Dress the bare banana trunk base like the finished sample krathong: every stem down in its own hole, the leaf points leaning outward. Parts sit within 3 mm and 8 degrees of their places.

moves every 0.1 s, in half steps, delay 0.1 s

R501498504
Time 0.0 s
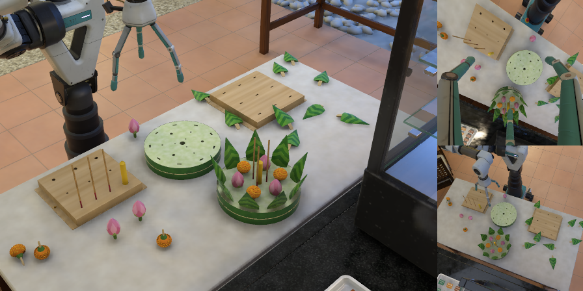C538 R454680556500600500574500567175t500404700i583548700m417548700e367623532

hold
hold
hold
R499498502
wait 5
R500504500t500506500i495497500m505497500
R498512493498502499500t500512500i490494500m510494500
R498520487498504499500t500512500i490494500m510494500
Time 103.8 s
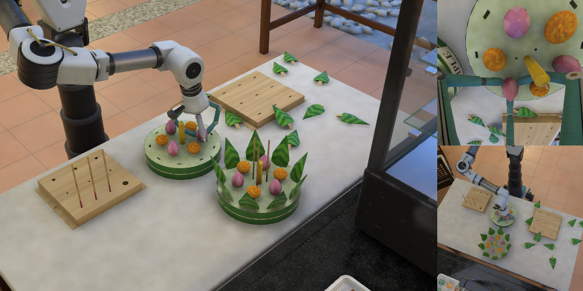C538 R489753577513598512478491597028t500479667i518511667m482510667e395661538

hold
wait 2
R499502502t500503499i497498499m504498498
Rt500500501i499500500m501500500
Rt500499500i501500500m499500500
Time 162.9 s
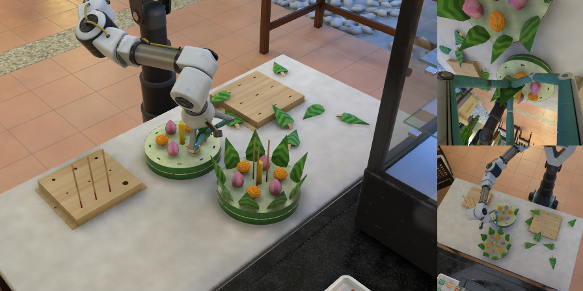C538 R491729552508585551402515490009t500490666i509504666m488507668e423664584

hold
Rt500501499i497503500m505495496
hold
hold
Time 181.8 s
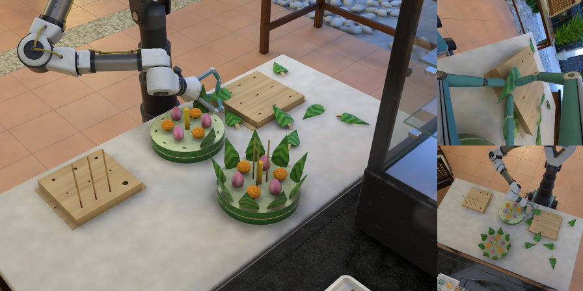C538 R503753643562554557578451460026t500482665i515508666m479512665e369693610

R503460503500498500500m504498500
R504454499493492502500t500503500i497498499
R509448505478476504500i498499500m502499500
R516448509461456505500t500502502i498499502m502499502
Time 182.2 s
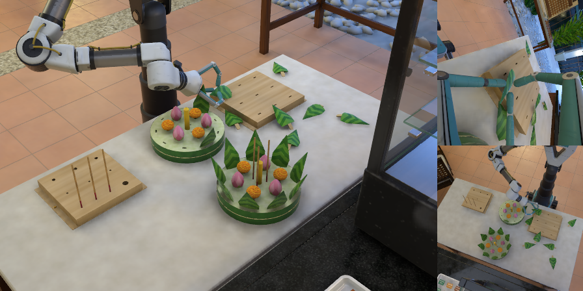C538 R503747643561555558579451463019t500485665i512507665m483510665e370690608

R521456515452440506500t500502502i498499502m507496502
R516472509463452505500t500503502m503498502
R508488507t500502500m504498500
Rt500502499i498498499
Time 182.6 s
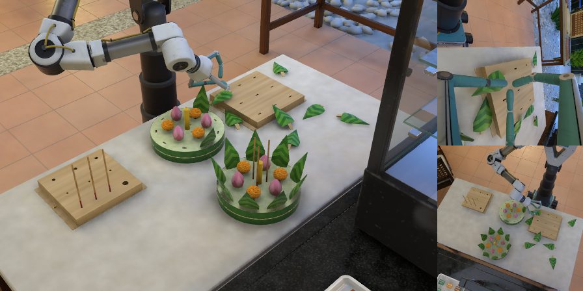C538 R505741645542570558586449499011t500488668i510506667m488507667e383690601

Rt500501500i500500501m502499500
hold
Rt500497501i502502501m499501501
R499488498489494503500t500492500i507504500m494504500
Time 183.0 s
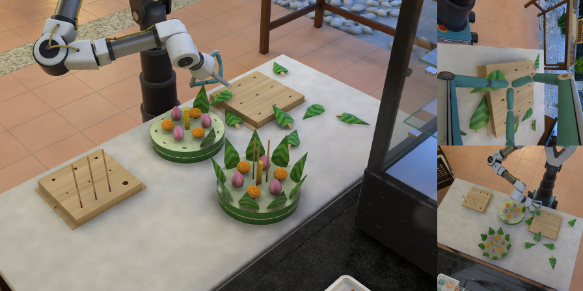C538 R504741645541571558586449501009t500489668i510506668m490506667e383690601

R494474492477484506500t500491500i508504500m492504500
R491460483459470511500
R489454476447458517500
R488456471439448523500
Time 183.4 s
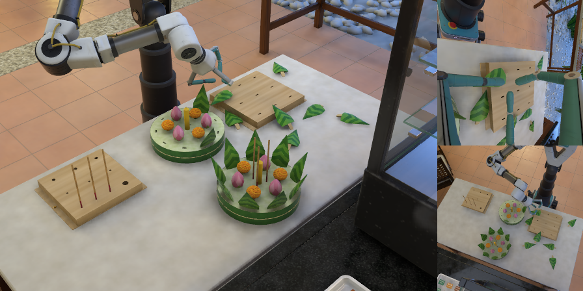C538 R503738642532580550587454519027t500480668i517510668m482510668e391686596

R487466469435442528500
R485476468438438533500
R484484470440436538500e632434465
R486488471445434542500e638398460
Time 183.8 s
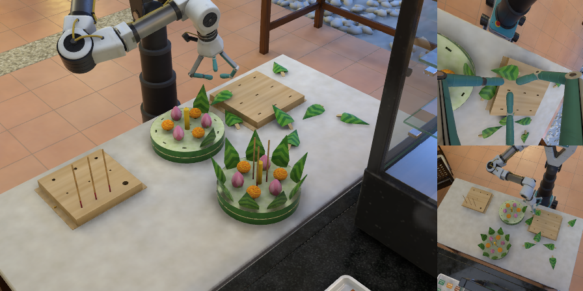C538 R498733635505597523578482560028t500480668i518510668m482510668e412678590

R485492468450434547500e643364462
R481498465455436551500e639358476
R478506462461442551500e628366493
R475520465471458539500e591402503
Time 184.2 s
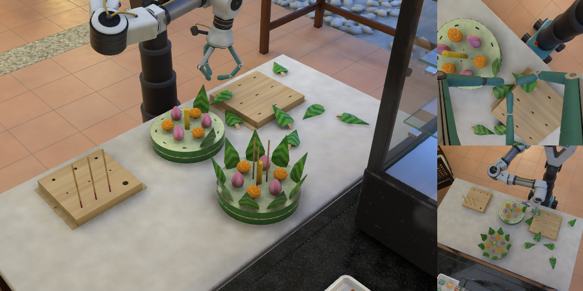C538 R493733626475596489547522585028t500480668i518510668m482510668e437655586

R475534473484476524500e547436502
R479532485e515472500
R487518494499496504500e501488498
hold
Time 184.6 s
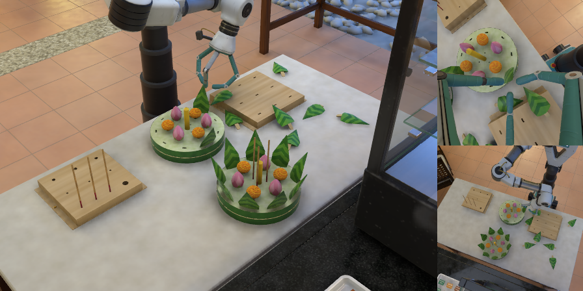C538 R489737621464590475530536588028t500480668i518510668m482510668e444647586

R499500502
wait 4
R501500502
hold
hold
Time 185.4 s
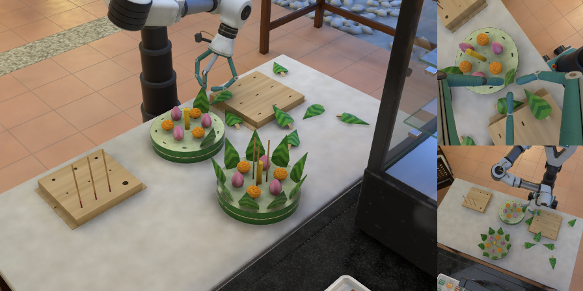C538 R489738620464590475529536589028t500480668i518510668m482510668e444647586

R501498502
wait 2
R503468505t500501499i499500499m501500499e506458495
R506440506498502499500t500503498i496498498m504498498e510432495
R525410506497510495500t500502500i498499500m502499500e523402501
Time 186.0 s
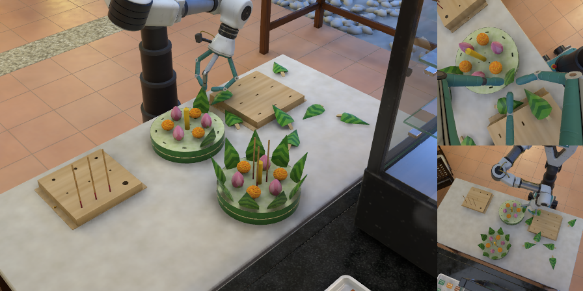C538 R489736620464590475529536589026t500480667i517510667m483510667e445642586

R546406506495520490500t500501500i498499500m501499500e524404505
R575422500492536485500t500504498i496498498m504498498e534426512
R595448496490550478500t500500501i500500501m500500501
R606470488487562475500i502501501
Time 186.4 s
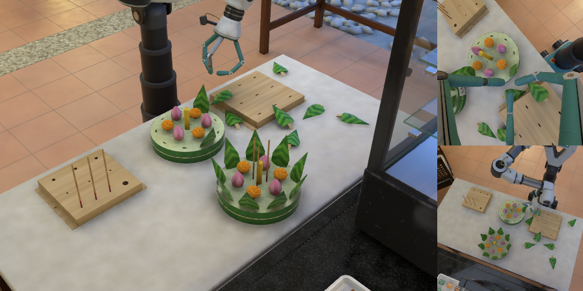C538 R498722621467591477544537582018t500484666i513508666m486508666e451629588

R606480482487566473500
R601488477487570473500
R593492470488572471500
R587496462490574472500
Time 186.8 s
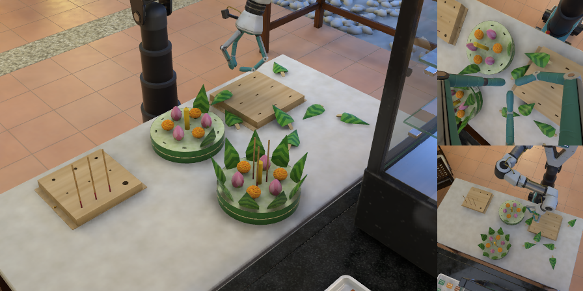C538 R517719617473595482577533554023t500482668i516509668m485509668e457629591

R580498456490576472500e508508507
R576504448492578472500e505512504
R572510442494578473500e503524503
R564524436497578476500e500542500
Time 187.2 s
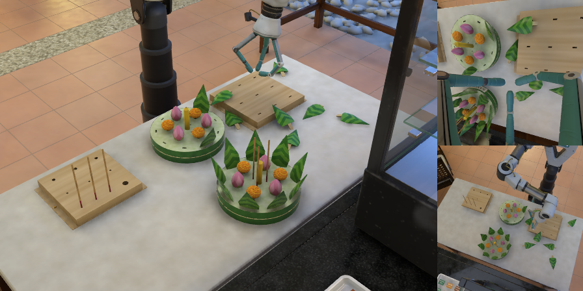C538 R532719610481597488597520511023t500482668i516509668m485509668e459632593

R558528428497578476500e502542501
R551542423498574479500e503544503
R546548418500570481500e502542507
R540562416501566484500e507546512
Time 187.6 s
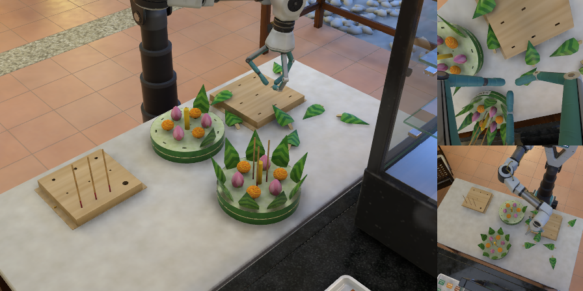C538 R543725597490599494594507466023t500482668i516509668m485509668e460639593

R536574415503562484500e512552516
R532584416502558486500e522554523
R526594420502552488500
R521606439501538490500
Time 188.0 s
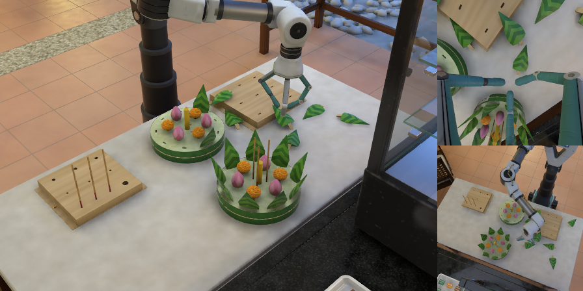C538 R549739582496600499574502433023t500482668i516509668m485509668e463648597

R515616465500524492500
R509608490499512496500
R505586504
R503552505
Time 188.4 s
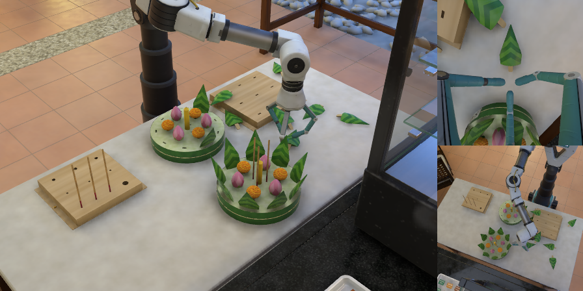C538 R552758576500600500563500423023t500482668i516509668m485508668e469659606

hold
hold
hold
hold
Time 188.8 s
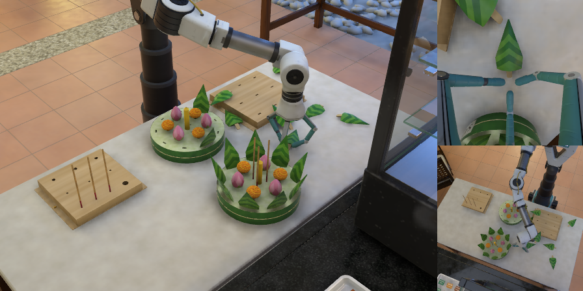C538 R553763576500600500563500423023t500482668i516509668m485509668e470661607

hold
R497496503
hold
hold
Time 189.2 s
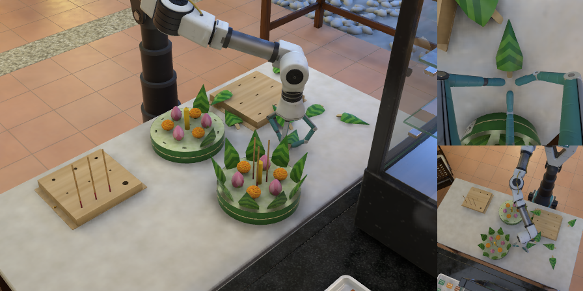C538 R552763576500600500563500423023t500482668i516509668m485509668e470661607

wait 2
R498498506
R500502508
R500504508500498500500
R501506511
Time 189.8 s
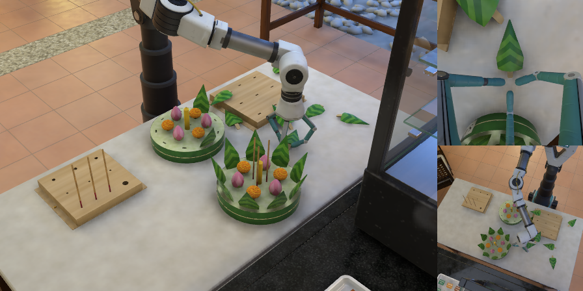C538 R552763577500600500564500423023t500482668i516509668m485509668e470661607

R501506509
R501508511
R500508508
R501508511
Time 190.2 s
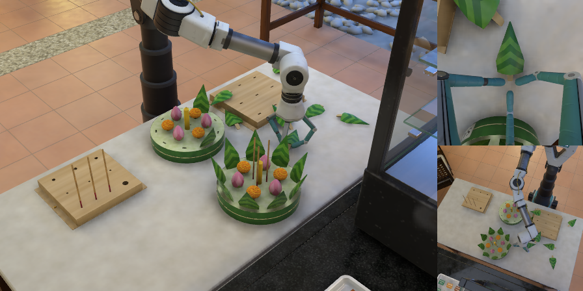C538 R553765578500600500564500423023t500482668i516509668m485509668e470662608

R501508509
R501506509
R501506509
hold
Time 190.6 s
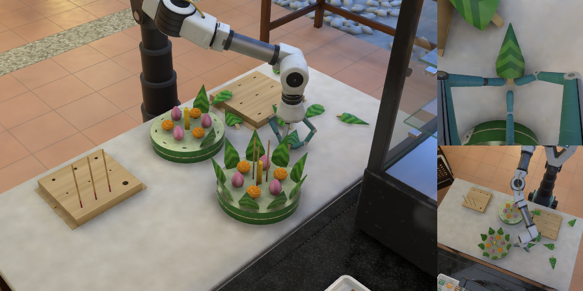C538 R553767579500600500564500423023t500482668i516509668m485509668e471664609

R500502506
R499502504
R499504504
R499504504
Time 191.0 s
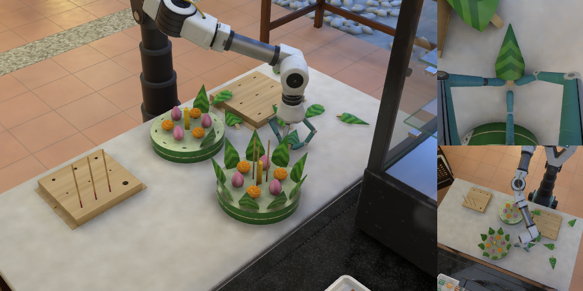C538 R553768579500600500564500423023t500482668i516509668m485509668e471664610

R499498504
hold
hold
hold
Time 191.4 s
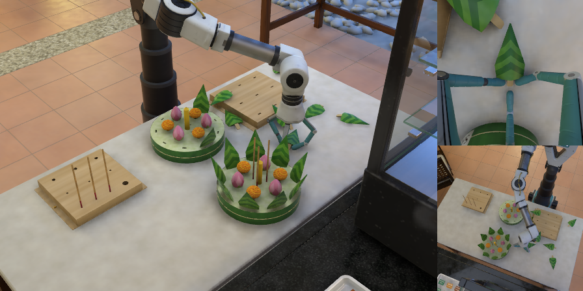C538 R553768579500600500564500423023t500482667i516509668m485509668e471664610

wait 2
Rt500501500i498499500m502499500
Rt500505500i496498500m505498500
Ri496498500
Rt500505500i496498500m504497500
Rt500505500i496497500m504497500
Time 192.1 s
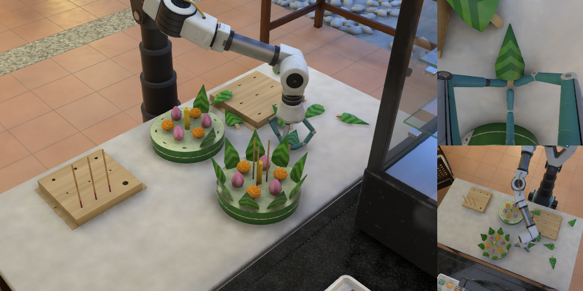C538 R553768579500600500564500423013t500487667i512507668m490506668e471664610

Rt500499500i500499500m504497500
Rt500499500m505498500
Ri501500499m505498500
R499500504i499499499m501500500
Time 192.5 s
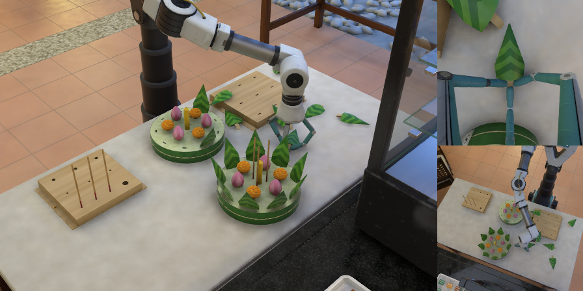C538 R553768579500600500564500423009t500487667i512507668m495503668e471664610

Rt500503499i495497498m502498498
Rm501499498
Rt500503499m502498498
hold
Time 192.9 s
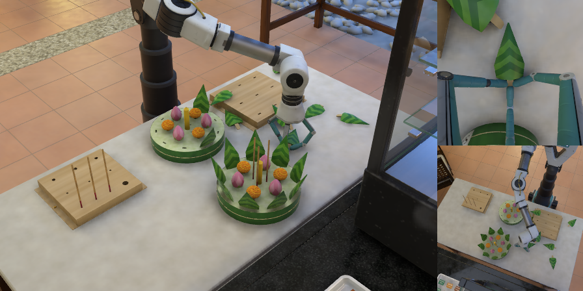C538 R553768579500600500564500423007t500488667i511506667m495503667e472664610

Rt500503499m503498498
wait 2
R496472505
R495444509500498500500
R487406521500492500500m502499498
R476384537500486500500t500502499i497498498e440440429
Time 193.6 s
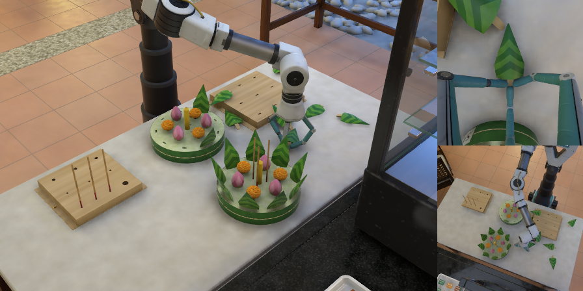C538 R553762580500600500565500424006t500488667i511506668m495503667e467660604

R466370548500480500500e436430428
R460368555500474500500
R453372559502470501500m502498498
R448376560502466501500t500503499i496497498m503498498
